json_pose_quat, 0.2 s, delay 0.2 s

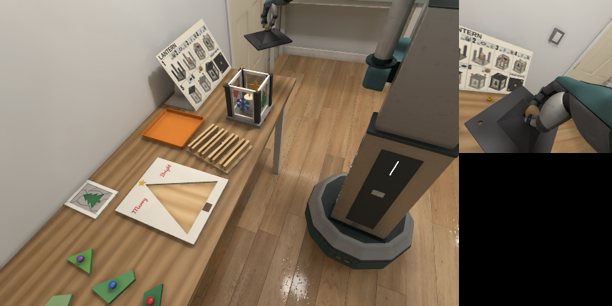R 135 661 1094, -22 13 -97, 45 89 2, 19, tips 15 30 124, 20 63 125, 3 64 125. Base. Camera -945 171 1567, 54 40 -74, 51 -86 -9
{"arm": {"position": [0.135, 0.661, 1.094], "rotation": [0.121, -0.228, -0.965, -0.038], "gripper": 0.019, "thumb": [0.015, 0.030, 0.124], "index": [0.020, 0.063, 0.125], "middle": [0.003, 0.064, 0.125]}, "base": [0.000, 0.000, 0.000]}

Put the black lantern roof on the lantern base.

{"arm": {"position": [0.136, 0.661, 1.095], "rotation": [0.120, -0.229, -0.965, -0.039], "gripper": 0.004, "thumb": [0.016, 0.059, 0.112], "index": [0.020, 0.044, 0.117], "middle": [0.004, 0.053, 0.120]}, "base": [0.017, 0.000, 0.022]}
